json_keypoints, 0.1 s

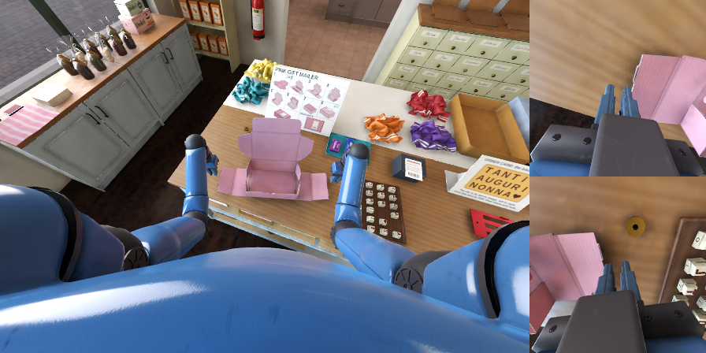R 526 -310 56, 0 6 -100, 0 -100 -6, 13. L 525 296 56, 0 -6 -100, 0 -100 6, 13. Base. Camera 95 5 827, 48 3 -88, 7 -100 0
{"right": {"points": [525.6, -316.4, 175.9, 525.7, -292.9, 57.0, 525.7, -326.2, 55.1]}, "left": {"points": [525.2, 302.5, 176.0, 525.0, 279.0, 57.1, 525.1, 312.3, 55.2]}, "base": [0.0, 0.0, 0.000]}

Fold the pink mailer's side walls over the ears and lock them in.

{"right": {"points": [525.8, -316.4, 171.0, 525.8, -292.9, 52.1, 525.8, -326.2, 50.2]}, "left": {"points": [524.9, 302.0, 171.3, 524.7, 278.5, 52.4, 524.8, 311.8, 50.5]}, "base": [0.1, 0.0, 0.000]}
